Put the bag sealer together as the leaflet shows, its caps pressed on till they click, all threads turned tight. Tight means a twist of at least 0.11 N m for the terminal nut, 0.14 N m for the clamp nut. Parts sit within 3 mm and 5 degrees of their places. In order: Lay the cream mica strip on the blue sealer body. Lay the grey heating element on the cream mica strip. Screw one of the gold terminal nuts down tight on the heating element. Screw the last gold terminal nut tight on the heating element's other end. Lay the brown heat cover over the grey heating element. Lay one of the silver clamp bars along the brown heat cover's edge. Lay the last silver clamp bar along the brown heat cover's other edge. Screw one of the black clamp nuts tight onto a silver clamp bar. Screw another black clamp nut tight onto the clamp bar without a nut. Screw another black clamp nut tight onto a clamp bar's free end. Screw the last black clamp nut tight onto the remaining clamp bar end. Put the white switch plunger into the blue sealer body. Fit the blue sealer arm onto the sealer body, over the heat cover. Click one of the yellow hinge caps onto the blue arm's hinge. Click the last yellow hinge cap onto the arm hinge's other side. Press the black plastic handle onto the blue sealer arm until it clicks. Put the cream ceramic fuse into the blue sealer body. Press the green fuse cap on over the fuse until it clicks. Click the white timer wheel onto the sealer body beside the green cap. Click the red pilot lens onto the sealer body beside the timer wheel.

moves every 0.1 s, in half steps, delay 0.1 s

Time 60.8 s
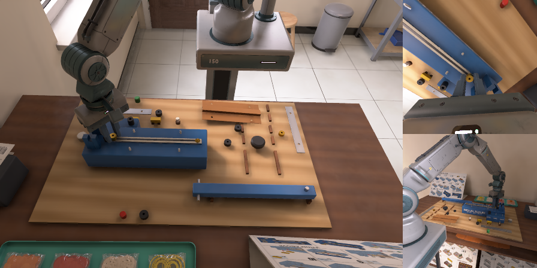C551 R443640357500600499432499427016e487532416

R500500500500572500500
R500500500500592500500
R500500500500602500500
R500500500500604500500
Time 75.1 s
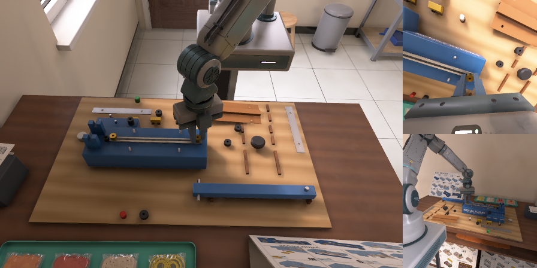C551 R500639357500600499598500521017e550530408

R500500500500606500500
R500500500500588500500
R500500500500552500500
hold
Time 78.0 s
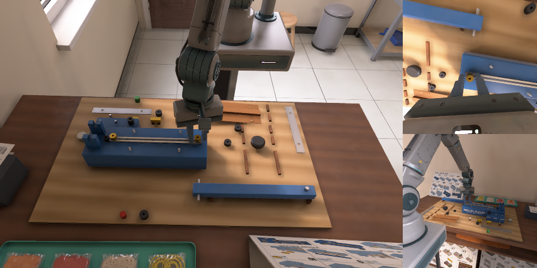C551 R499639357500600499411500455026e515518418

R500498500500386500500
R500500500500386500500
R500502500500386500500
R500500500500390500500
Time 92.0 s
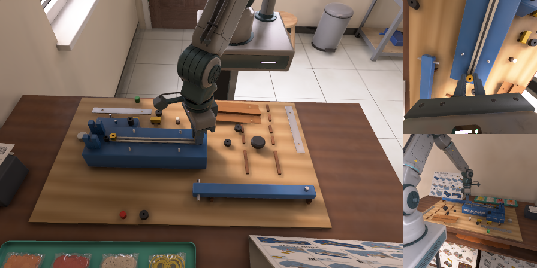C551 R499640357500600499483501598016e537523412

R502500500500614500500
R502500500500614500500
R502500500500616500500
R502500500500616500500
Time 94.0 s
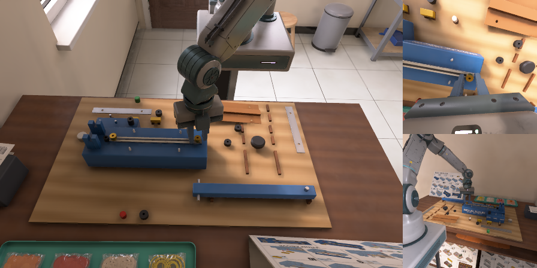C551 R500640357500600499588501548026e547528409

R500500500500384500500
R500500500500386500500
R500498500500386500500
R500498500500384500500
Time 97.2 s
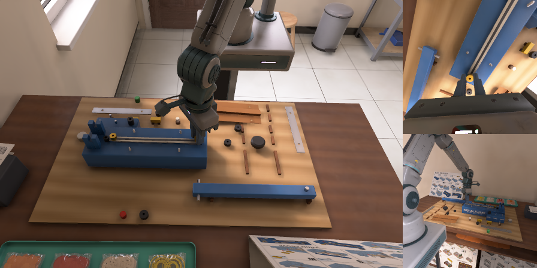C551 R499640357500600499463501593016e534522413

R500500500500580500500
R500498500500564500500
R500498500500552500500
R500498500500548500500
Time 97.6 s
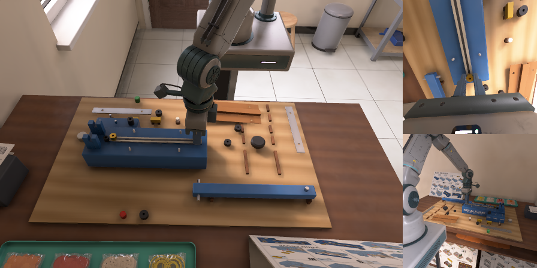C551 R499640357500600499517501598016e539524411

R500498500500548500500
R500498500500548500500e524512493
R500498500500546500500
R500498500500546500500
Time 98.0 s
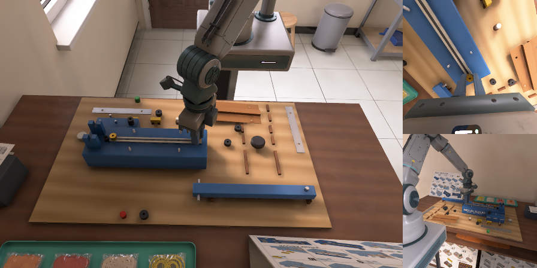C551 R500640357500600499550501586016e543526410

R500498500500548500500
R500498500500548500500
R500498500500548500500
R500498500500548500500
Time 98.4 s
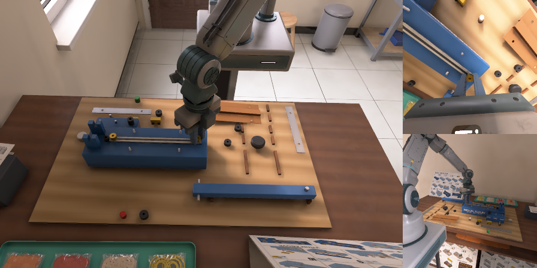C551 R500640357500600499576501564016e547528409

R500498500500546500500
R500498500500534500500
R500498500500522500500
R500498500500518500500
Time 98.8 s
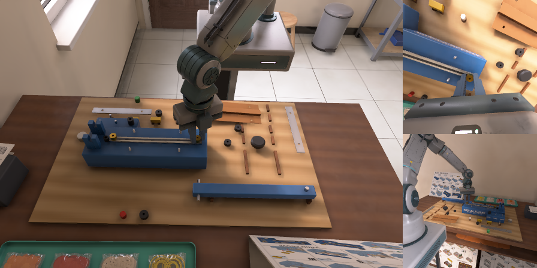C551 R500640357500600499591500541016e549529408

R500498500500518500500
R500498500500516500500
R500500500500494500500
hold
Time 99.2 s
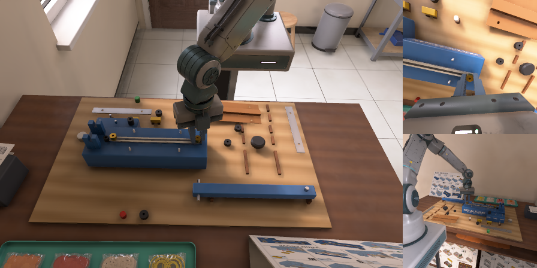C551 R500640357500600499595500531016e550530408

hold
hold
hold
R500500500500508500500
R500500500500516500510
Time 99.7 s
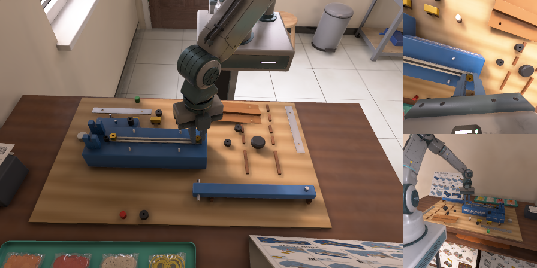C551 R500640357500600499594500534016e550530408

R500500500500514500500
R500500502500508500500
hold
R500496500
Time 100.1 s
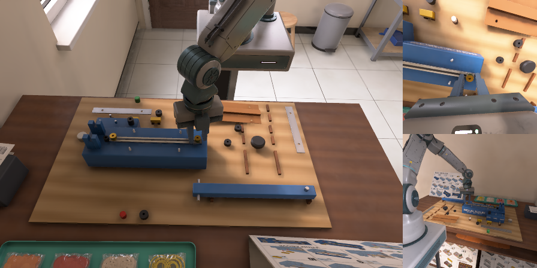C551 R500640357500600499596500528026e550530408

R500478500
R502460504500496500500
R511462519500484500500
R524478537502470500509
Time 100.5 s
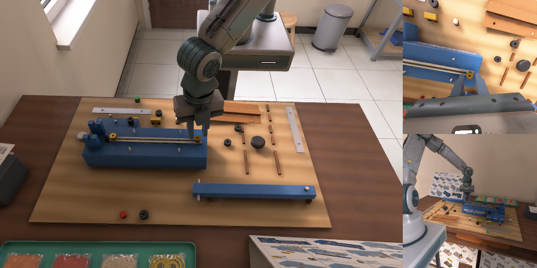C551 R500634359500600499595500532026e551526412

R541496564504446502500
R556512587504426502500
R565524601504414504500
R567534605504410504500
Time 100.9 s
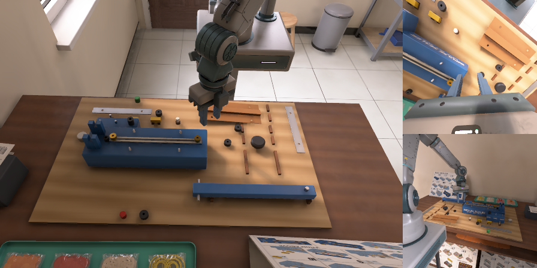C551 R511636375498600501569501573035e552516424

R567538607504408504500
R563536603504412504500
R554532585502426504500
R541532562502444504500
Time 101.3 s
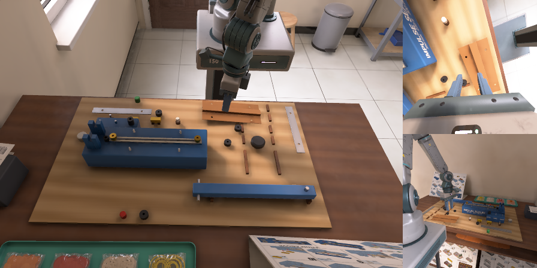C551 R524643396494600499513501599035e550509435

R522540535502470502500
R507544514502490500500
R500530502
R500510500
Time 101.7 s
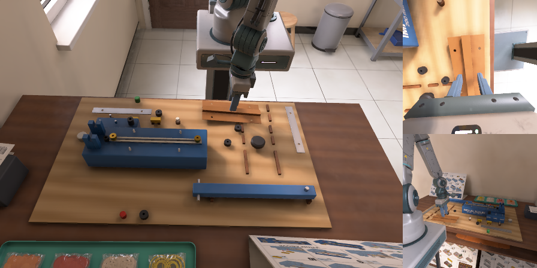C551 R527651401492600500499500600035e549511430

hold
hold
R500514498
R500528498
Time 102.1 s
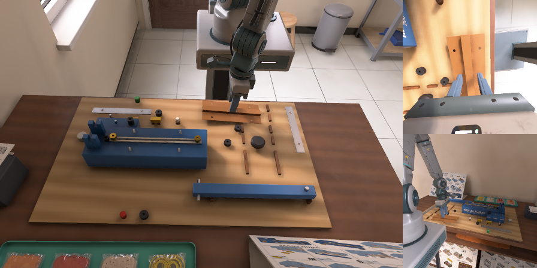C551 R527652401493600499500501600035e548512429

R500530498
R500520500
R500510500
hold
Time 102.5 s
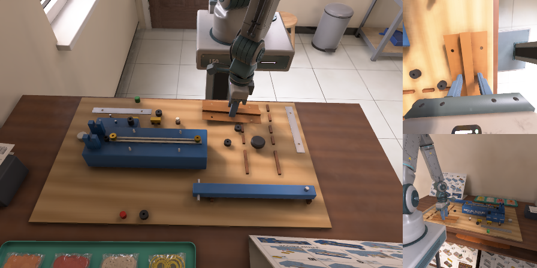C551 R527657401493600500500500600035e546515424

R500500500
hold
hold
hold
R500500500500500500475
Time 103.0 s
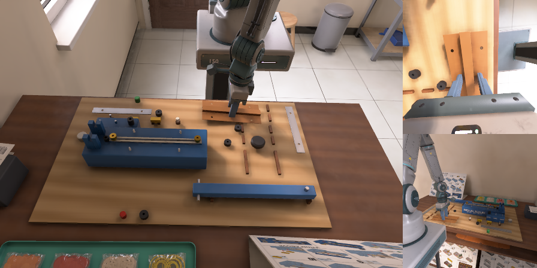C551 R527657401493600500500500600035e546515424

hold
hold
hold
R498490500
R496472498
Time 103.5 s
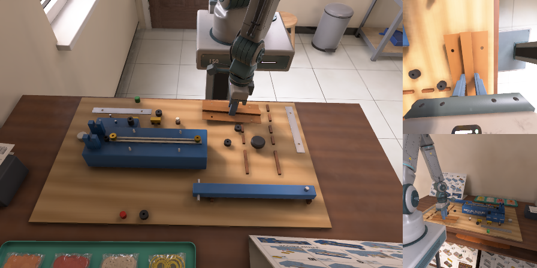C551 R527657401493600500500500600020e546514425

R483458487
R459452468498500498500
R434452449
R415448434500500498500
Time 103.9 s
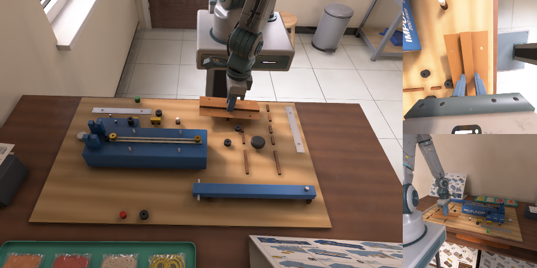C551 R521648396494600499499501600020e545510430

R405446427500500496500
R401446425
R399452423500500496500
R400460421
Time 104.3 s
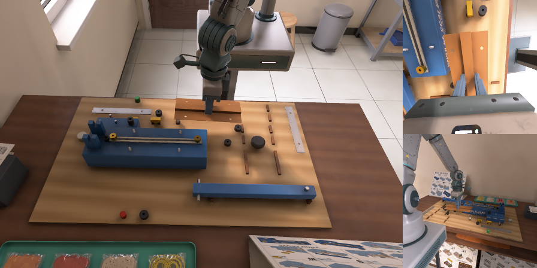C551 R501637381496600499499501600020e537512426

R398474421500500498500
R396490421500500496500
R405500429
R425506442498500498500
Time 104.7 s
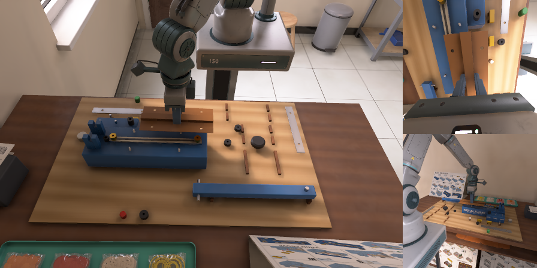C551 R480632364499600500499500600020e526521414

R454516462
R477532481
R492532494
R500516498
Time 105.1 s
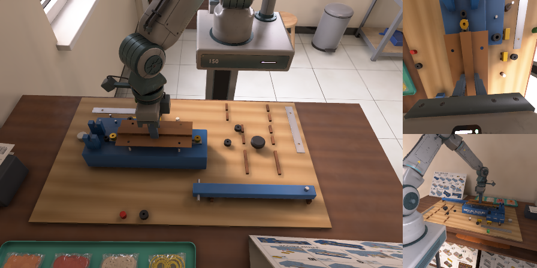C551 R471637357499600500499500600020e521527408

hold
R500500500
hold
R500502500
R500506502
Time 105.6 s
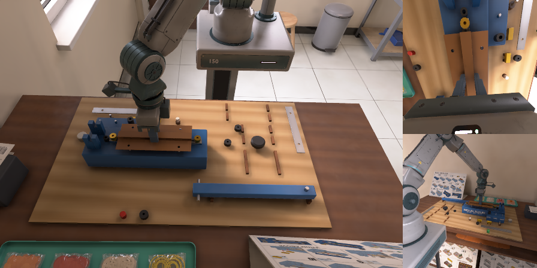C551 R471638357499600499499501600020e521527408

R500510500e502508492
R500510500e502508492
R500510500e500506494
R500510500
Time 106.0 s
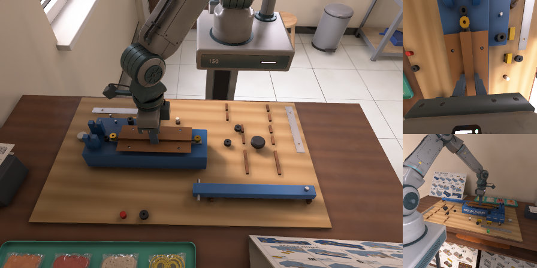C551 R471640357499600499499501600020e521528407

R500510500
R500510500
R500510500
R500506500
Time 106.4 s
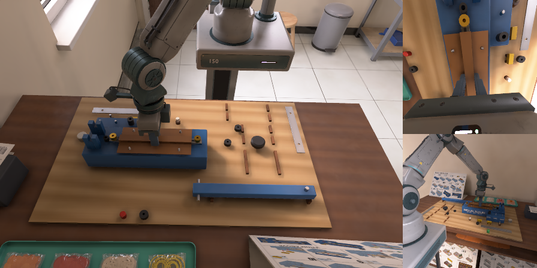C551 R471642357499600499499501600020e521529406

R500502500
hold
hold
R500500500500500498510
R500500500500500498509
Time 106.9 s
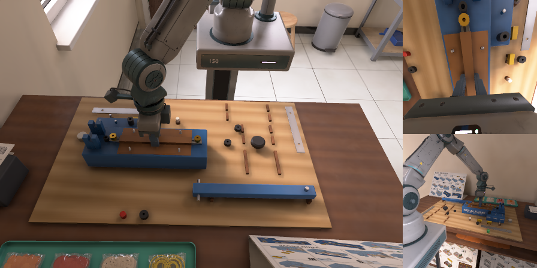C551 R471643357500600499499501600030e520529406

R500500500500500500500
R500500500
R500490500
R498472502
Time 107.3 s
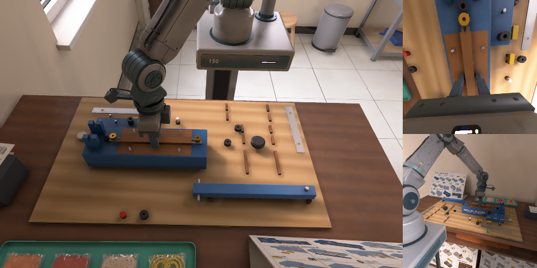C551 R471642357500600499499501600029e520529406

R494462508
R487466517
R472478535500500500509
R453490560
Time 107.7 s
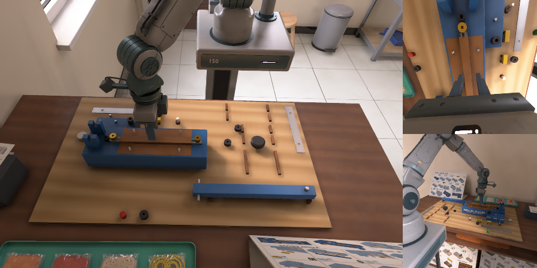C551 R468635361499600499499501600036e520525410

R436498579
R428502591
R426504591
R430508589
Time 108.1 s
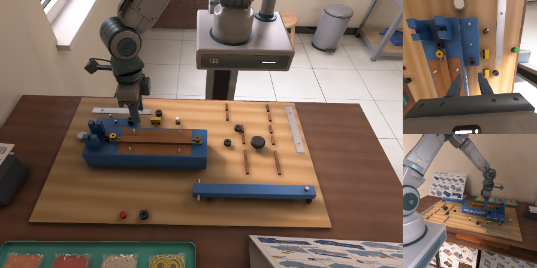C551 R453636378499600499499501600038e511521416

R434522581
R438542577
R445556567
R455556556
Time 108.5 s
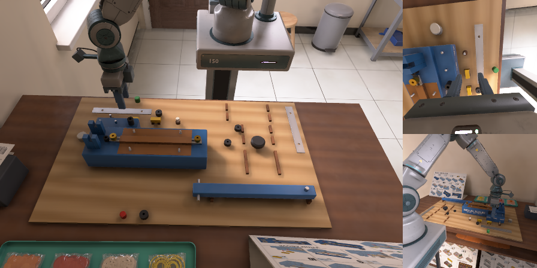C551 R440643394500600499499501600038e499523418

R470550539
R485546519
R496536506
R500518500
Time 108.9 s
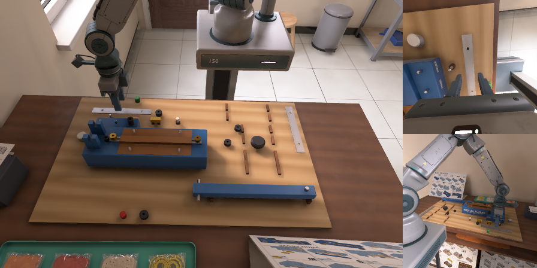C551 R436653400499600499499501600038e491528417

hold
hold
R500500500
R500502500
R500510500
